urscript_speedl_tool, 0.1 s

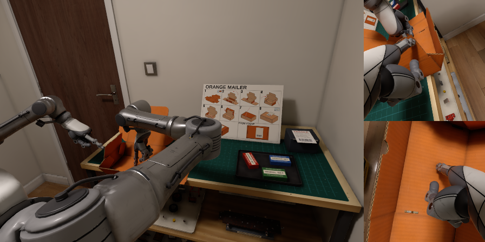R -170 516 730, 46 78 -42, -58 63 52, 0, tips 29 90 94, 29 159 100, 6 44 69, -10 41 63. L -473 464 786, -7 100 1, -99 -7 8, 0, tips 29 -91 94, 39 -159 98, 5 -43 69, -11 -41 64. Base. Camera 1419, -3 41 91, 100 7 0

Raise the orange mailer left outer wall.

speedl(in_tool([-0.003, -0.001, 0.003, 0.00, 0.00, 0.00]), a=5) # right
rq_move(255) # right
set_thumb([0.000, 0.000, 0.000]) # right
set_index([0.000, 0.000, 0.000]) # right
set_middle([0.000, 0.000, 0.000]) # right
set_ring([0.000, 0.000, 0.000]) # right
speedl(in_tool([0.018, 0.157, 0.050, 0.19, 0.04, -0.43]), a=5) # left
rq_move(255) # left
set_thumb([0.000, 0.000, 0.000]) # left
set_index([-0.014, 0.020, 0.032]) # left
set_middle([0.000, 0.000, 0.000]) # left
set_ring([0.000, 0.000, 0.000]) # left
set_base([0.000, 0.000, 0.00])
